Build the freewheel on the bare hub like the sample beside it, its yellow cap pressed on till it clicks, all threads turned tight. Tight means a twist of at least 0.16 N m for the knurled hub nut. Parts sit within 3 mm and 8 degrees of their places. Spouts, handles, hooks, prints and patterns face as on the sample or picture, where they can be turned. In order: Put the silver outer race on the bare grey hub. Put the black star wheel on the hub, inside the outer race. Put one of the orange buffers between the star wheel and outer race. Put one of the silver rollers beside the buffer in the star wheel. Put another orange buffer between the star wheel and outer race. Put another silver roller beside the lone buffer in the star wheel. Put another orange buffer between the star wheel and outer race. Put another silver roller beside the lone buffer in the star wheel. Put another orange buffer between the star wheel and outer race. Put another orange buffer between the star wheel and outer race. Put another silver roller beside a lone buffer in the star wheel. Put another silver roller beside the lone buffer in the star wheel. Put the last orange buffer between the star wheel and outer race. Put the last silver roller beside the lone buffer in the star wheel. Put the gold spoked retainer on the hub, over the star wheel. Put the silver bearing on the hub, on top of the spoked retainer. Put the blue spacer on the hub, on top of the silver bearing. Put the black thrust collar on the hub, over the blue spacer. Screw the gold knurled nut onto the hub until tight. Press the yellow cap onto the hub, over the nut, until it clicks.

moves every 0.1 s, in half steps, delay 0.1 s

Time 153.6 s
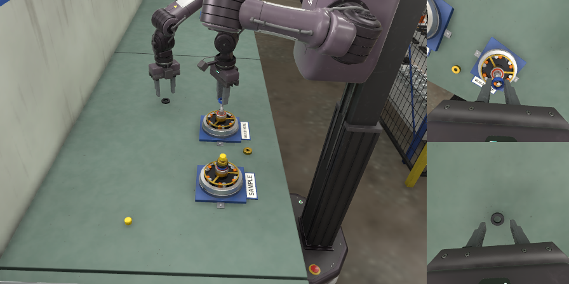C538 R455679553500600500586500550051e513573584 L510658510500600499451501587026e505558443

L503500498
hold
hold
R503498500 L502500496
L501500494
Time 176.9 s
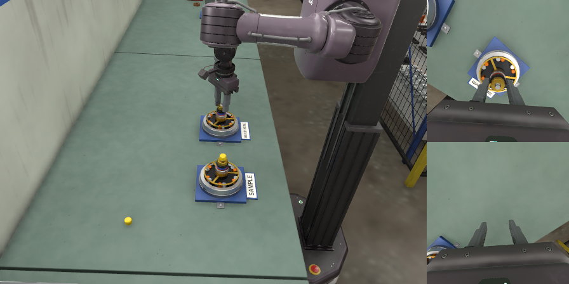C538 R509660588500600500559500581047e565565630 L510664509500600499435501576038e505566442

L503498498500394500500
L503500498500394500500e500502500
L503500498500394500500e500498500
L502498499500394500500e500498500
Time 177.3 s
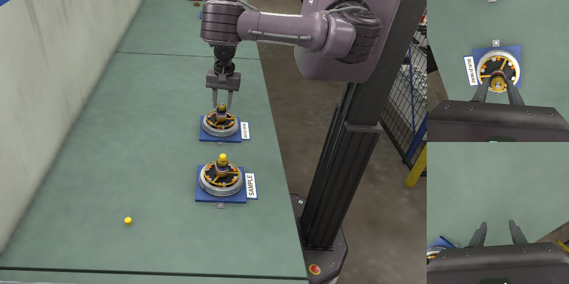C538 R510660588500600500559500581047e565565630 L510664509501600499400501507038e505565443

L503498500500394500500e499500496
L502498499501394502500
L503500498500394500500e498526488
L503498498500422500500
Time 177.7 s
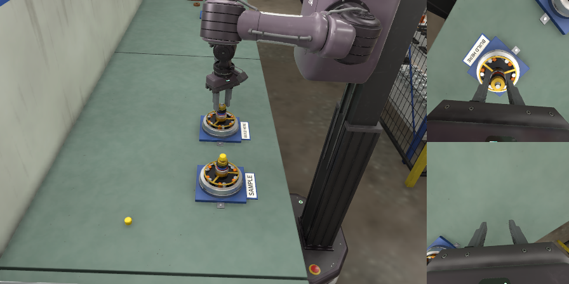C538 R510660589500600500559500581047e565565630 L510664509501600500433501426038e504567441

L502498499500464500500
hold
L502500499500500500485
hold
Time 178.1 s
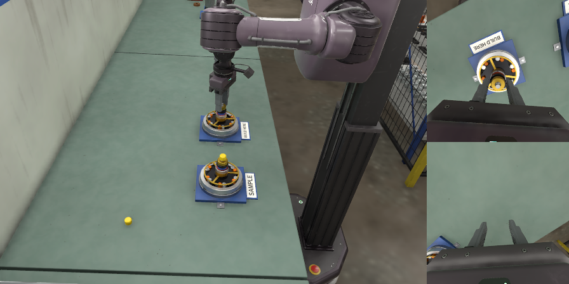C538 R510660588500600500559500581047e565565630 L510664509501600500454501411038e504568441

hold
L503498498
hold
hold
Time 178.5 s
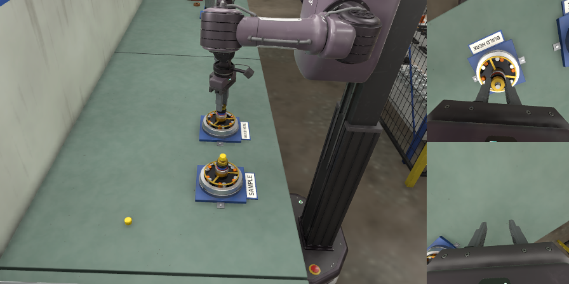C538 R509660588500600500559500581047e565565630 L510664509501600500454501411029e504568441

hold
L502498499500528500500
L503498498500572500500e500480510
L503498498501598502500
L503498498500604500500e501468514
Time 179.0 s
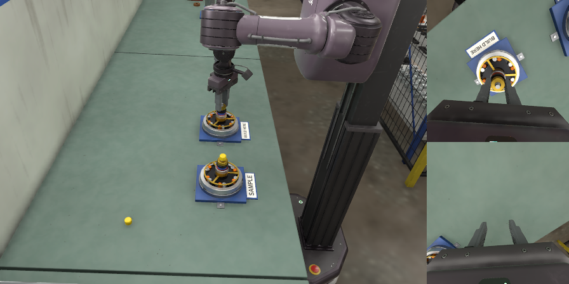C538 R510660588500600500559500581047e565565630 L510664509501600499426501433029e505565442

L503498498500606500500
L503498498500606500500
L502498499500606500500e504470515
L502498499500606500500
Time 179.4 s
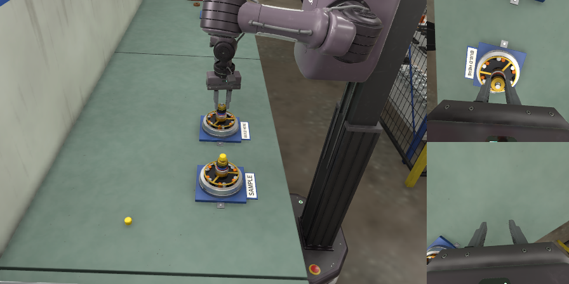C538 R510660588500600500559500581047e565565630 L510664509501600499400501496029e505560445

L502498499500606500500e506466518
L500498497500606500500
L500498497500606500500
L500498497500606500500e511468520
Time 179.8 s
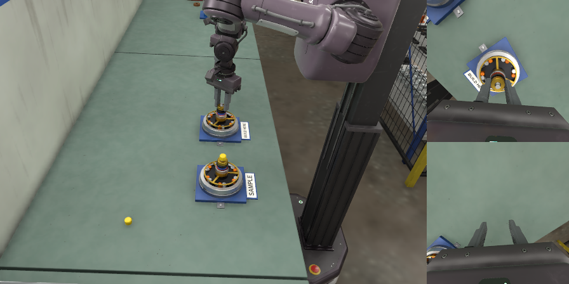C538 R510660588499600500559500581047e565565630 L510664509500600499428501569029e506553448

L500498497500606500500
L500498497500604500500
L502498499500604500500e514468527
L502498499500606500500
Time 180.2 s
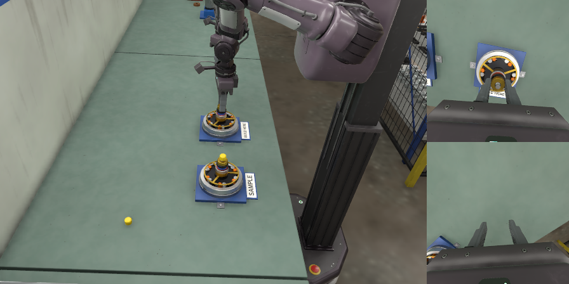C538 R510660588500600500559500581047e565565630 L510664509499600499499501600029e509546452

L500498500500606500500
L500498500500606500500
L500498500500606500500e510484515
L500498500498606501500e506492511
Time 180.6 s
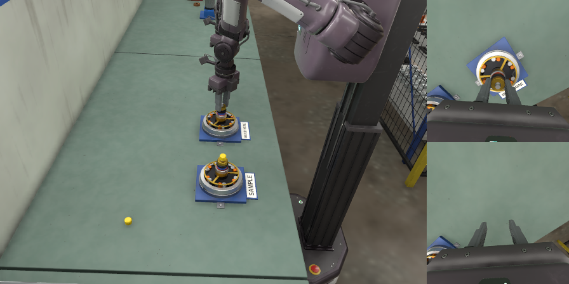C538 R510660588500600500559500581047e565565630 L510664509499600501578500562029e512539457

L500498500500606500500e501500504
L502498499500606500500e496506495
L502498499500606500500e498504497
L502498499500606500500e498504501
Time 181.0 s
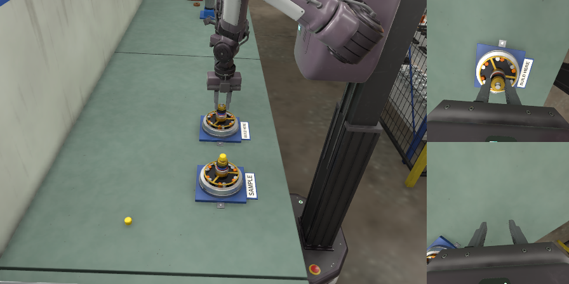C538 R510660588500600500559500581047e565565630 L510664509499600501600501497029e512539457

L502498499500606500500e498502501
L503498500500606500500e501500504
L503498500500606500500e500502503
L503498500500606500500
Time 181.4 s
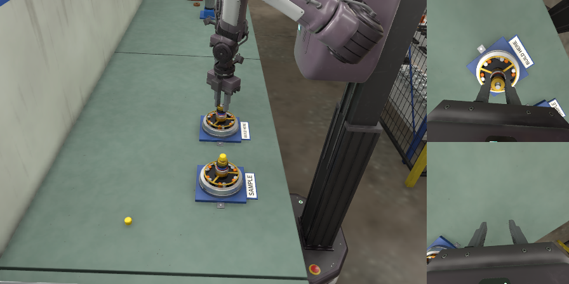C538 R510660588500600500559500581047e565565630 L510664509500600501567501426029e512539457

L503498500500606500500
L502498499500606500500
L502498499500578500500
L502498499500536500500
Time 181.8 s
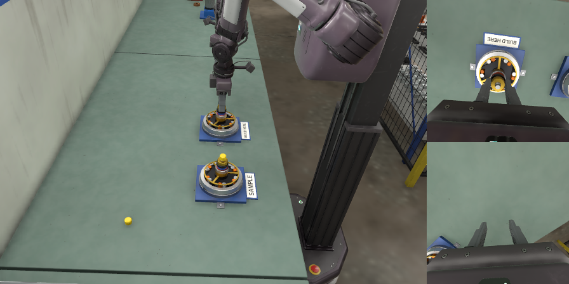C538 R510660588500600500559500581047e565565630 L510664509501600500486501401029e516534462

hold
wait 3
L502498499500500500510
L502498499500500500509
hold
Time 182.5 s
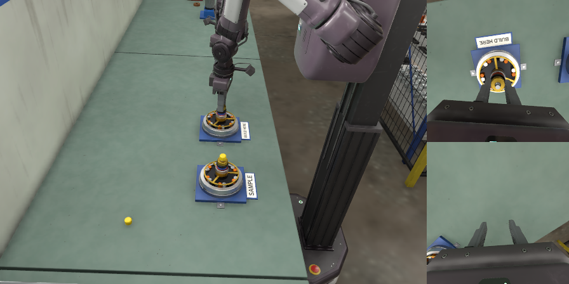C538 R510660588500600500559500581047e565565630 L510664509501600500478501402029e516534463

hold
L503498498
hold
L503500498500490500500
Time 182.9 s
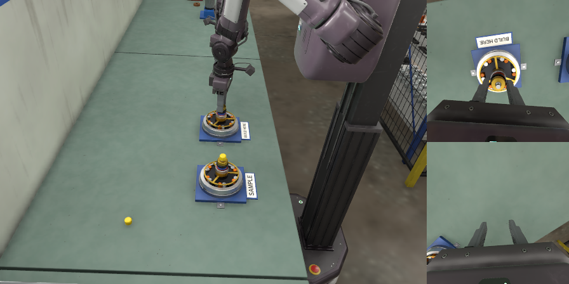C538 R510660588500600500559500581047e565565630 L510664509501600500478500402038e516534463

L503500498500450500500
L502498499501412502500
L500498497501398502500
L502500496500396500500
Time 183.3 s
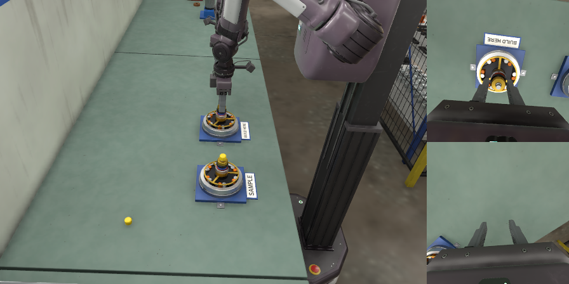C538 R510660588500600500559500581047e565565630 L510664509501600501523501403038e513538457

L502500499500396500500
L502500499500394500500
L502498499500394500500
L502498499500396500500
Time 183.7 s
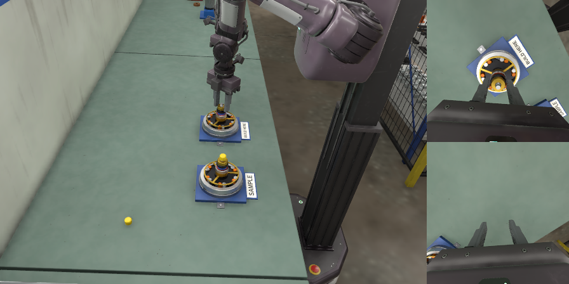C538 R510660588500600500559500581047e565565630 L510664509500600501580501440038e510543453

L502500499500396500500
L503500498500396500500
L503498498500396500500
L502498499498394501500e493528491
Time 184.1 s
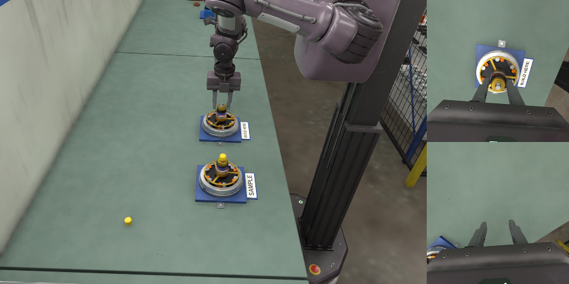C538 R510660588500600500559500581047e565565630 L510664509500600501597500524038e506553447

L500500497498394501500
L502500499501396502500
L503498498501396502500
L502498496500396500500e497526492
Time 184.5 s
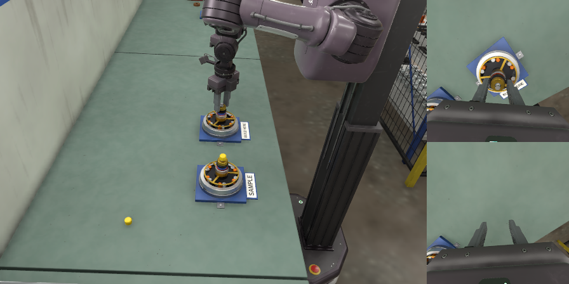C538 R510660588500600500559500581047e565565630 L510664509499600500551501586038e505560444

L503500498500394500500
L503500498500394500500
L502498499500396500500
L502498499500396500500e500514503
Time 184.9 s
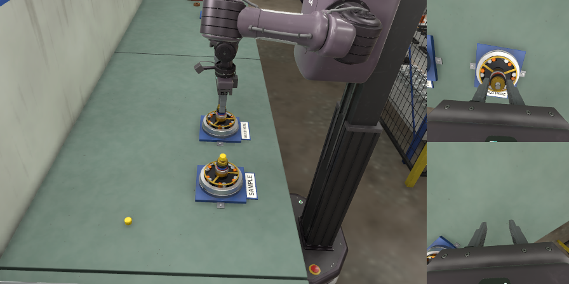C538 R510660588500600500559500581047e565565630 L510664509499600499483501599038e505564443

L502500499500396500500e501500507
L503500498500394500500e501500504
L503498498500394500500e501498504
L503496498500396500500e501488504
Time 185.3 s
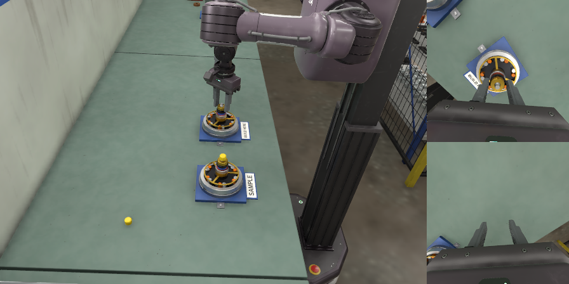C538 R510660588500600500559500581047e565565630 L510664509500600499413501548038e505566442

L503498498500396500500e500492503
L502500499500396500500e499502498
L502500499500394500500e500502500
L503500498500394500500
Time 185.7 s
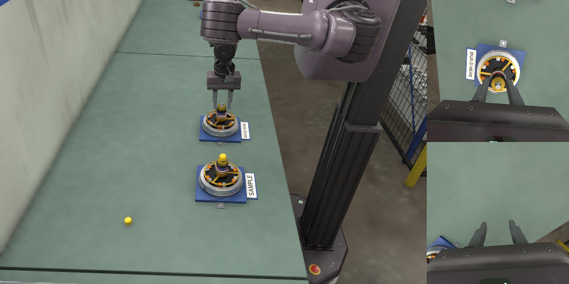C538 R510660588500600500559500581047e565564630 L510664509501600499402501482038e505565442

L502498499500396500500e499520493
L502498499500406500500
L502500499500444500500
L503500498500480500500
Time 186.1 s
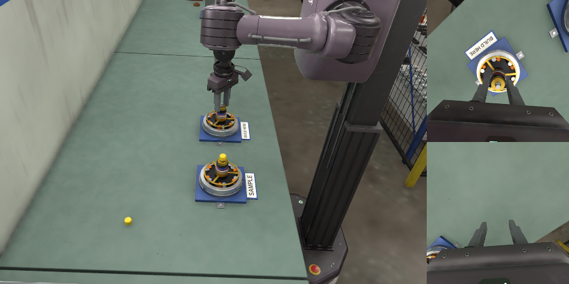C538 R510660588500600500559500581047e565565630 L510664509501600500446501416038e504569441

hold
L502498499500502500484
hold
hold
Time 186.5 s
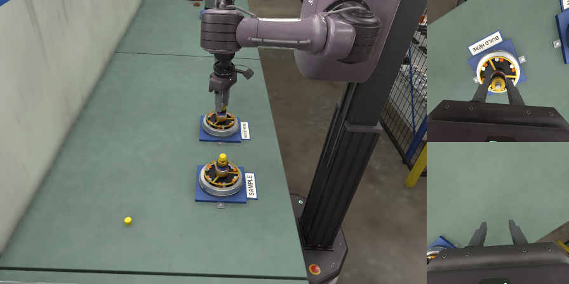C538 R510660588500600500559500581047e565565630 L510664509501600500449501414038e504569441

hold
hold
hold
L503498498501510502500
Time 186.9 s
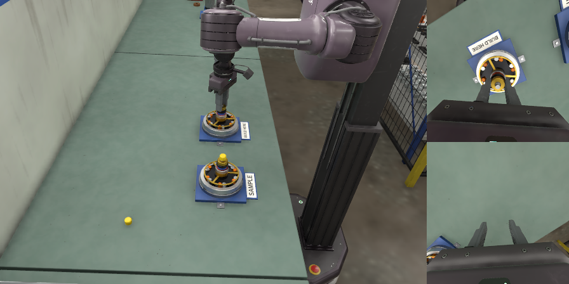C538 R510660588500600500559500581047e565565630 L510664509501600500449500414028e504569441

L503498498501548502500
L503498498500586500500e500478510
L503500498500602500500
L503500498500604500500e501470514
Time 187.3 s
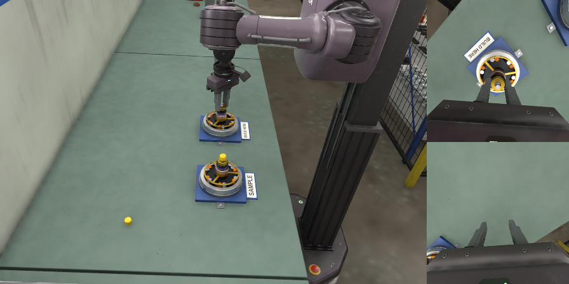C538 R510660588500600500559500581047e565565630 L510664509501600499417500444028e505565442

L503500498500604500500
L503500498500606500500
L503500498500606500500e504468515
L500500497500604500500
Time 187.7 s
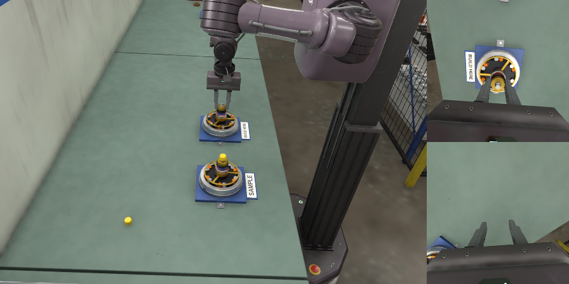C538 R510660588500600500559500581047e565565630 L510664509500600499402500520028e505558446

L500500497500604500500
L500500497500606500500e508468519
L500500497500606500500
L500500497500604500500
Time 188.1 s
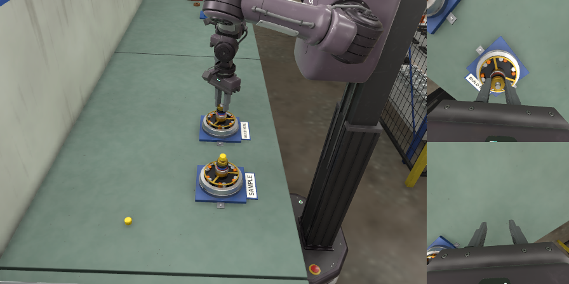C538 R510660588500600500559500581047e565565630 L510664509499600499438500578028e506553448

L500500497500604500500e510470523
L500500497500606500500
L499500498500604500500
L500500500500604500500e516470526
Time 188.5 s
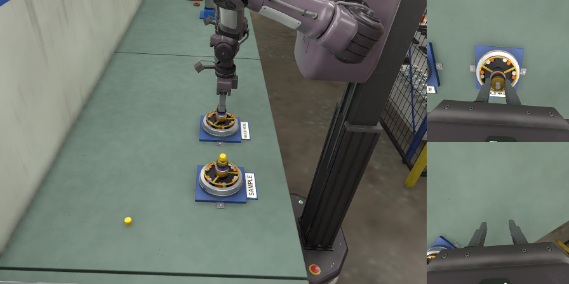C538 R510660588500600500559500581047e565565630 L510664509499600500522500597028e509545453

L500500500500604500500
L500500500500606500500
L500500500498606501500e506488513
L500500500498604501500e502498509
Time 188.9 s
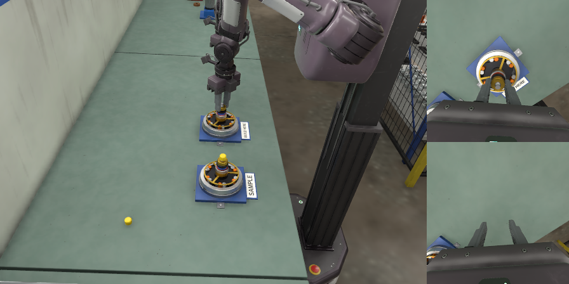C538 R510660588500600500559500581047e565565630 L510664509499600501579500561028e512539457

L500500500500604500500e501500504
L500500500500606500500e498504501
L500500500500606500500e500502503
L503500500500604500500e498504501
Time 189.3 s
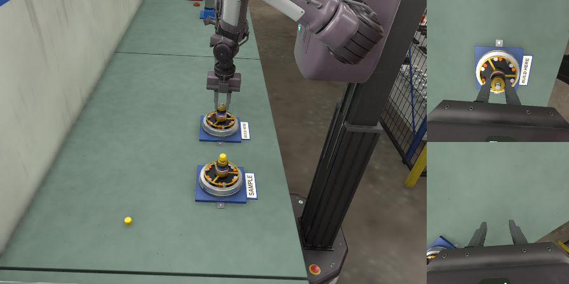C538 R510660588500600500559500581047e565565630 L510664509500600501597500476028e512539457

L503500500500604500500e500502503
L503500500500606500500e499504506
L503500500500606500500
L503500500500604500500
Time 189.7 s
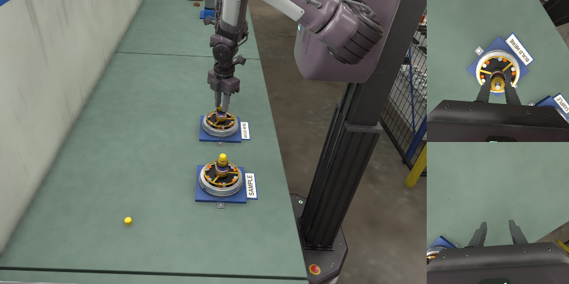C538 R509660588500600500559500581047e565565630 L510664509501600501551500414028e513538458

L503500500500606500500
L503498500500596500500
L503498498500556500500
L503498498500518500500
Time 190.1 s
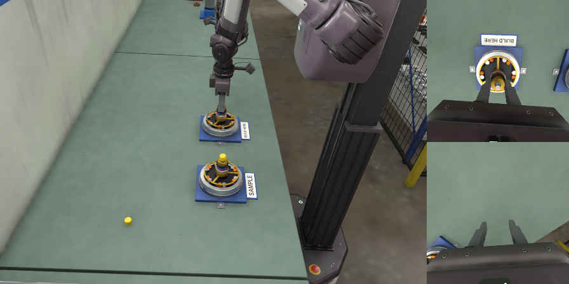C538 R510660588500600500559500581047e565565630 L510664509501600500481500402028e517533464

hold
hold
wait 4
L504498499500500500510
hold
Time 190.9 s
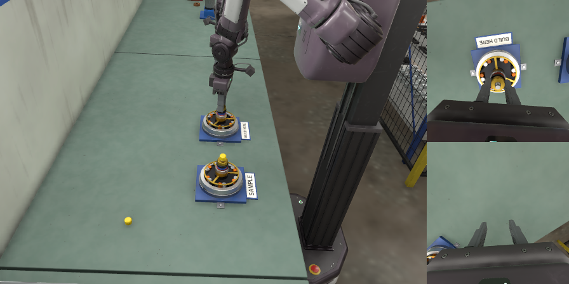C538 R509660588500600500559500581047e565565630 L510664509501600500478500402028e517533464

hold
hold
L503498498
hold
L500498497500490500500
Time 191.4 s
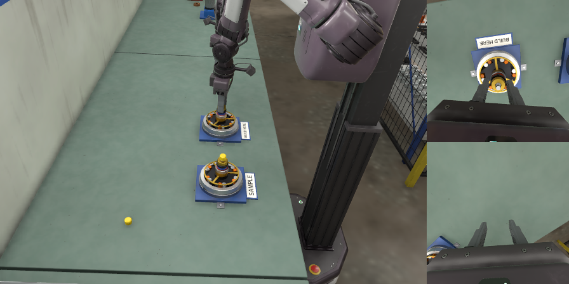C538 R510660588499600500559500581047e565565630 L510664509501600500478500402038e517533464

L500498497500452500500
L502500499501414502500
L502500499501398502500
L502498496500396500500
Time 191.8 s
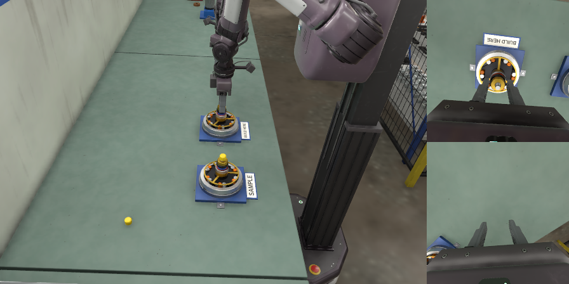C538 R510660588500600500559500581047e565565630 L510664509501600501513501401038e515536460

L502498499500396500500
L502498499500396500500
L502498499500396500500e487528480
L502500499501394502500
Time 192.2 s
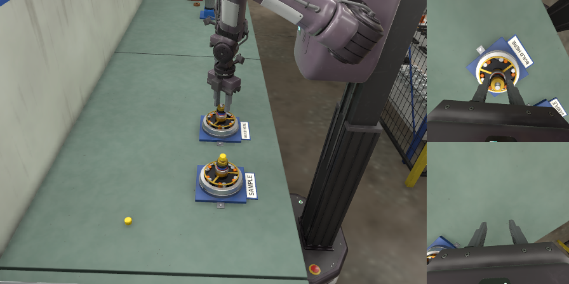C538 R510660588500600500559500581047e565565630 L510664509500600501579500439038e510542454

L502500499501396502500
L502498499500396500500
L500498497500396500500
L500500497500396500500e491528489
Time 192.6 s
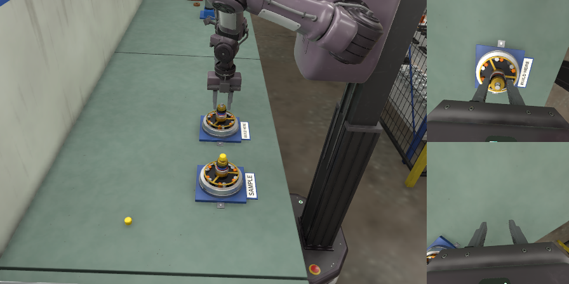C538 R510660588500600500559500581047e565565630 L510664509499600501597501523038e507551448

L502500499500396500500
L503500498500394500500
L503498498500394500500
L503498498498396501500
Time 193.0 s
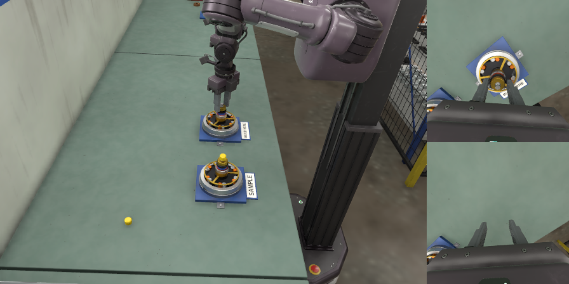C538 R510660588500600500559500581047e565565630 L510664509499600500560500580038e506556446

L502500499498396501500e496526498
L502500499500396500500
L503498498500396500500
L503498498500396500500
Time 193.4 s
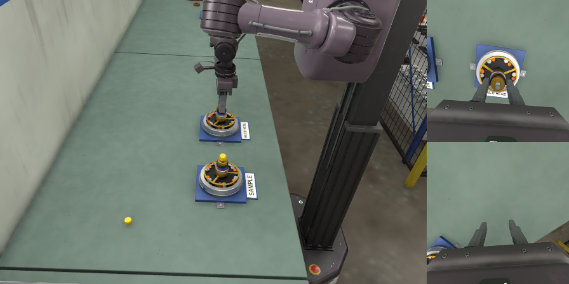C538 R510660588500600500559500581047e565565630 L510664509500600499475501597038e505564443

L503500498500396500500e499518496
L500500497500396500500e501502504
L502498499498396501500e498500501
L502498499500396500500e501498504
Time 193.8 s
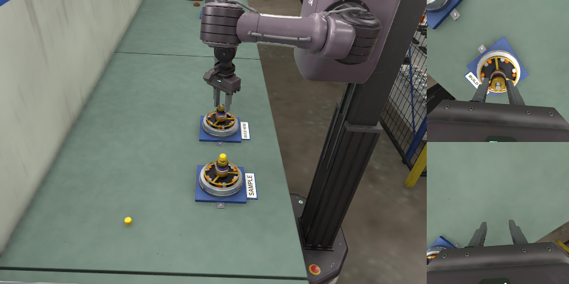C538 R510660588500600500559500581047e565565630 L510664509501600499419501559038e504566442

L503500498500396500500e500498500
L503498498500396500500e500492500
L503498498500396500500
L503500498500396500500e499518493
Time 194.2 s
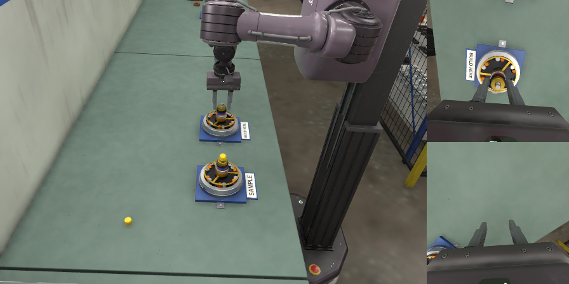C538 R509660588500600500559500581047e565565630 L510664509501600499401501484038e505565442

L502500499500396500500
L500498500500406500500
L503500498500442500500
hold
